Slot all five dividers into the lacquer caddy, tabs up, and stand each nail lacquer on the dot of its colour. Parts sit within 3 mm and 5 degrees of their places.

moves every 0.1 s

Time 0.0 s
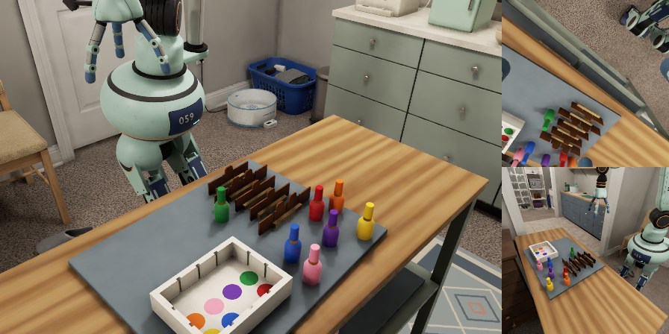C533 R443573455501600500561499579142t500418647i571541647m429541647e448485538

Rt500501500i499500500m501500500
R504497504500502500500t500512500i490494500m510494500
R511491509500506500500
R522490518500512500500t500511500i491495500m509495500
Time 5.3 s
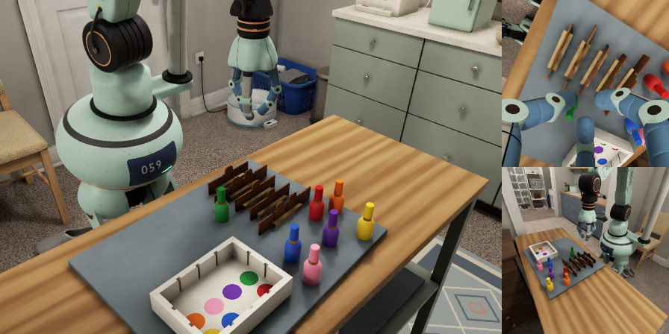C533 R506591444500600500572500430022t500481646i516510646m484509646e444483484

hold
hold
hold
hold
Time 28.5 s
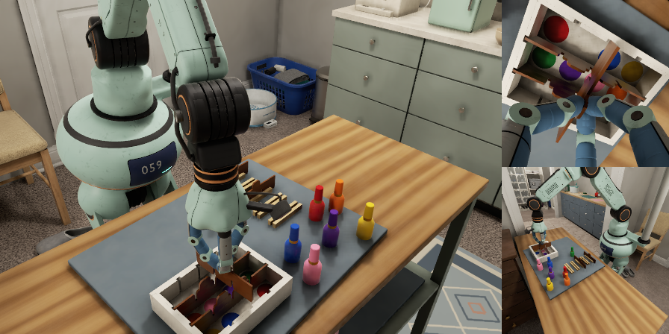C533 R494619367502600496430499429000t500491645i505503646m496503645e461511436

R500505499
R500505500
R499505501
R499506501
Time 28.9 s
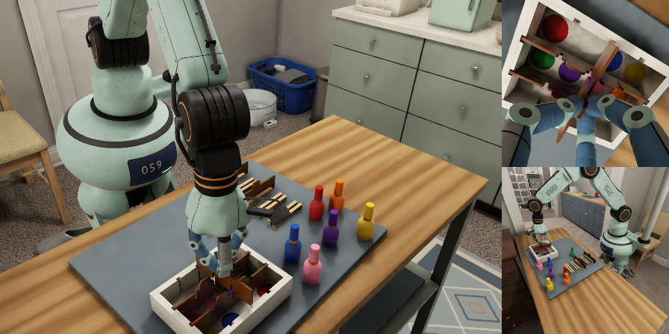C533 R494621367501600496430499429000t500491645i505503646m496503645e461512436

R500506500501500501500
R501505499
R501505499501500501500
R501506500502500502500
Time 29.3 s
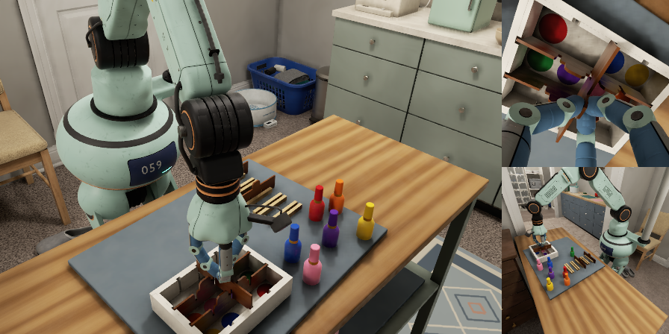C533 R494624366500600498430498429000t500491645i505503646m496503645e462514434

R501506500502500502500
R501506499
R501505500501500501500
R501505500
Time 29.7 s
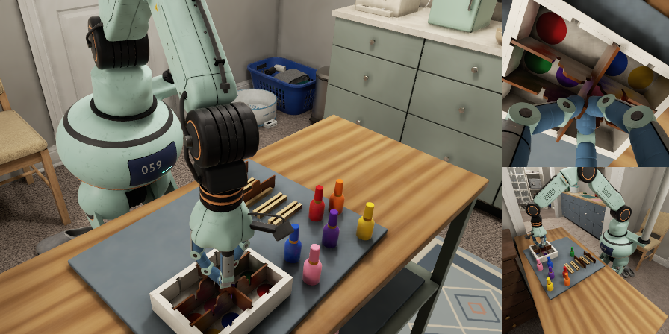C533 R494626366498600500430498429000t500491645i505503646m496503645e463516432

R501505500t500517490i478487483m522487483
R501504500t500502499i498498499m502498499
Rt500498500i502501500m499501500
R500499499t500496500i503502500m497502500
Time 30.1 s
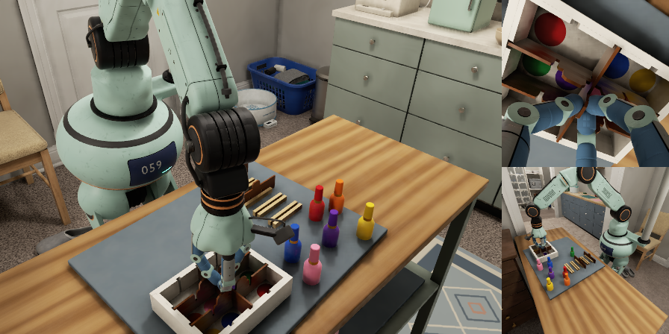C533 R494628366497600500430498429002t500489646i507504647m494505646e464517432

Rt500496499i503501499m497501499
R500497500
R500497500t500499500
Rt500502500
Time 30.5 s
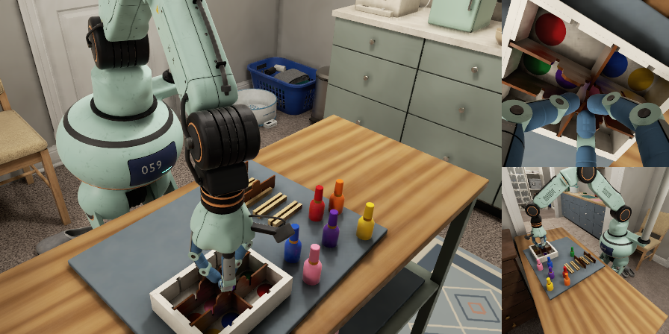C533 R494626366498600500430498429008t500485645i509505646m492506645e464517432

Ri502501500m498501500
Rt500501501i503502501m497502501
Rt500499501i503502501m496502501
R499497500t500498501
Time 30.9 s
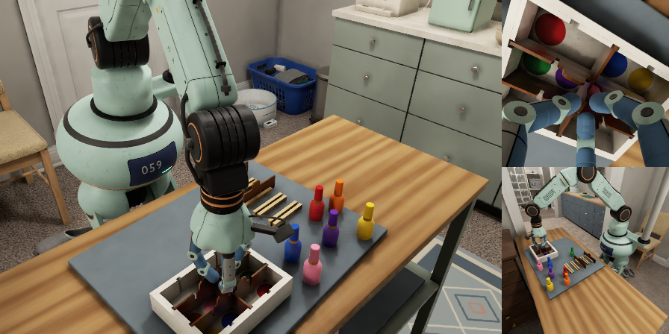C533 R494627366498600500430498429010t500487646i511507646m489507646e464517432

R500490501
R501488506500496500500t500495500i504502500m496502500
R503492516500489500500i504502500
R506496529500481500500
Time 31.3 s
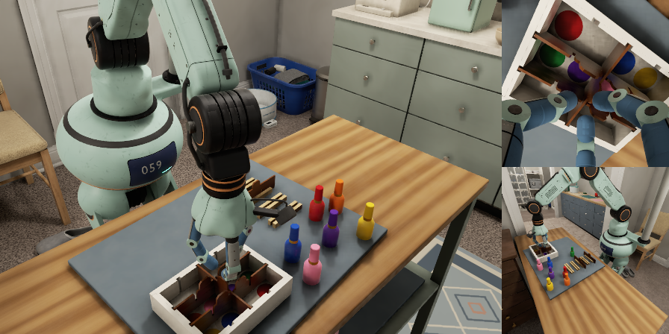C533 R495623371498600500439498421019t500482646i515509646m485509646e463513435

R509498543500472500500
R510499551501467500500
R510500555501465500500
R511501555501464500500
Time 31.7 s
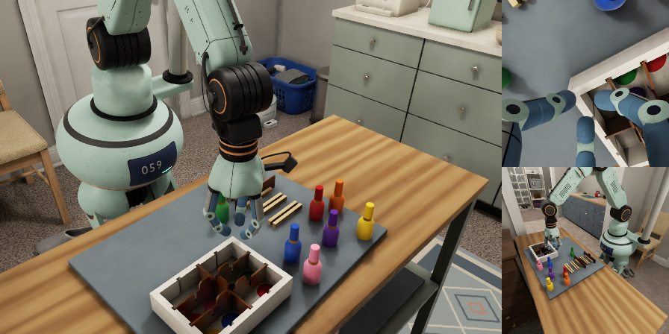C533 R500622393498600499484498401021t500481646i516509646m484510646e464503447

R511500555501464500500
R511500556501463499500
R511500556501463499500
R511501555501464500500
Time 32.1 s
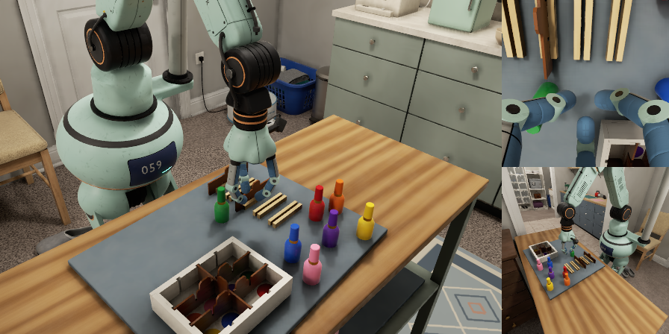C533 R505622415500600498533498406021t500481646i516509646m484510646e464496460

R511502552502466500500
R509505546502470500500
R506508532501479500500
R504509518501488500500
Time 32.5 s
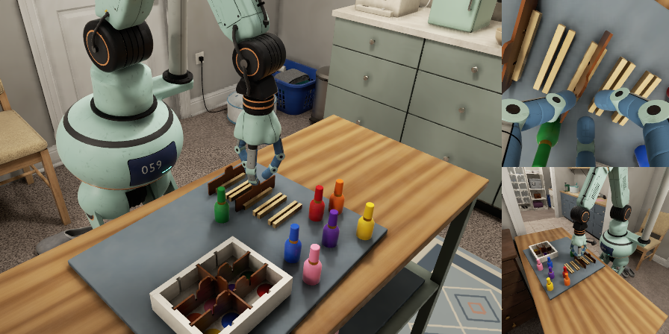C533 R509624434500600499570499429021t500481646i516509646m484510646e465493467

R502505507501495500500
hold
hold
R499504499
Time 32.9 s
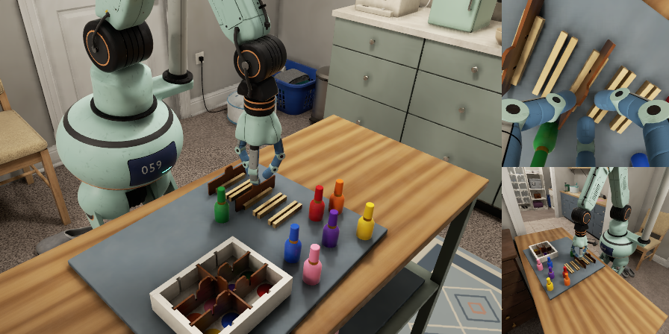C533 R509626436500600500573500432021t500481646i516509646m484510646e465494467

R499509499500501500500t500504500i496498500m503498500
R500510499
R500509500t500504500i496498500
R500507500t500504500i496497500m503498500
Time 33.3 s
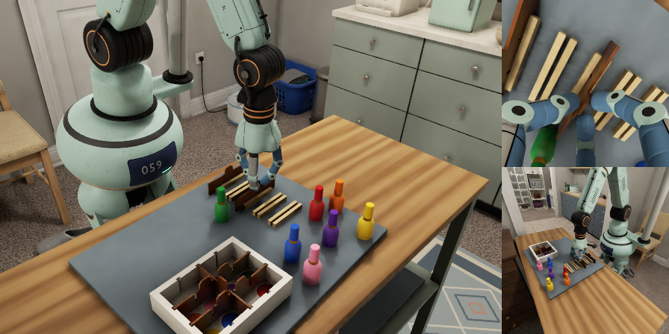C533 R509630436500600500573500432014t500485646i512507647m487508646e468496465

R500504500t500504500i496497500m503498500
R500502500t500504500i496497500m503498500
Rt500504500i495498500m503498500
Rt500499500i499500500m503498500
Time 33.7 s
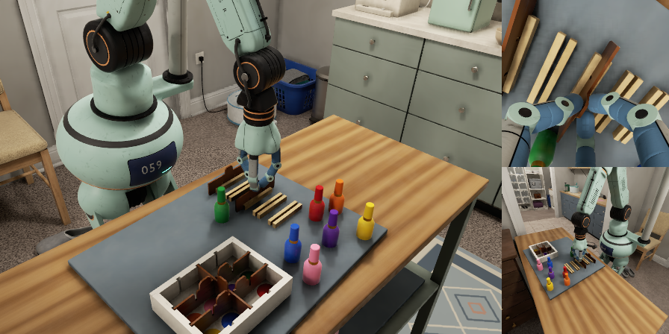C533 R509631436500600500573500432006t500489647i509506647m490506646e468496465

Rt500499500m504498500
Ri501500499m504497500
Rm504497500
Rm504497500
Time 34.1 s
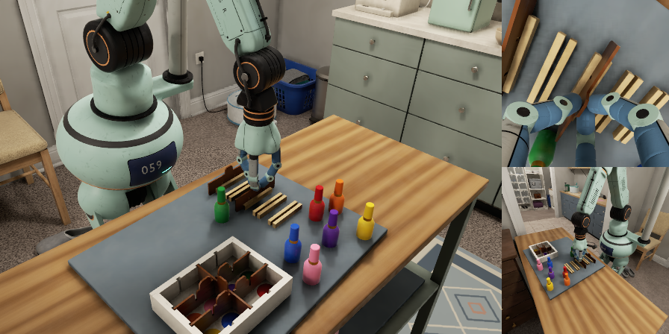C533 R509631436500600500573500432005t500487647i509506646m493504647e468496465

Rt500512494i485491491m514491490
R500499500t500524485i471483477m527484475
R500491500t500532477i464479464m534480461
R500479500t500530478m534480463
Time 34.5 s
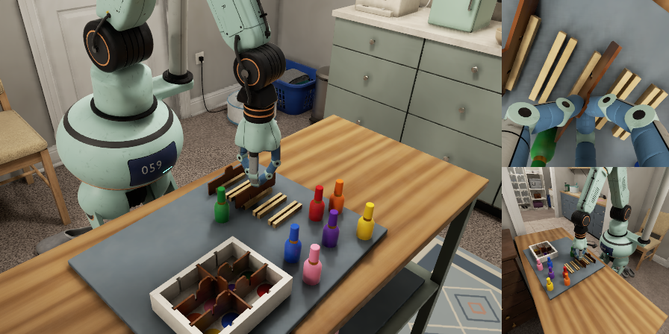C533 R509629436500600500573500432000t500490645i506503645m496503645e467495465

R500464500i466481466m533480464
R499453499500501500500
R497450492501505500500
R494456481501511500500
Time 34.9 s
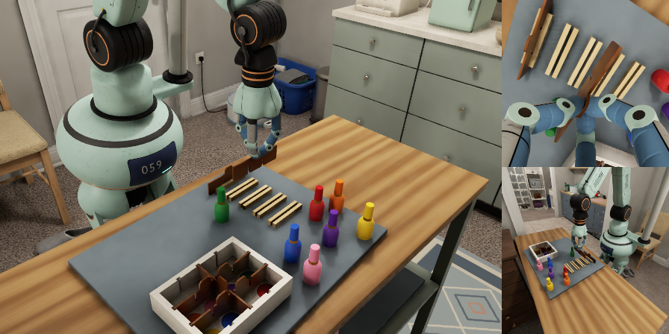C533 R508608433501600500569500428000t500491645i505503644m496503645e457488473

R491472465501520500500
R487486451501529500500
R485496444501533500500
R484499443500533500500
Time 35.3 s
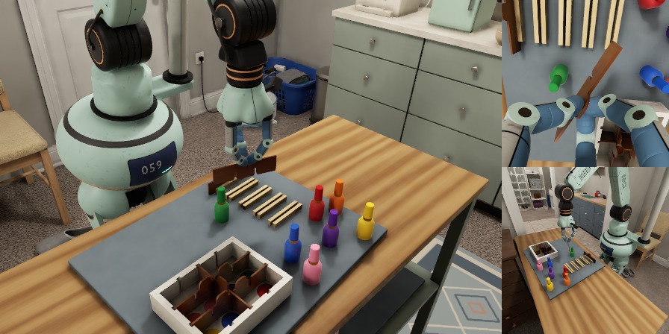C533 R503602415501600502538501407000t500491645i505503644m496503645e455489468

R484500444500533499500
R483500442500534499500
R483501442499534499500
R483502443499534499500
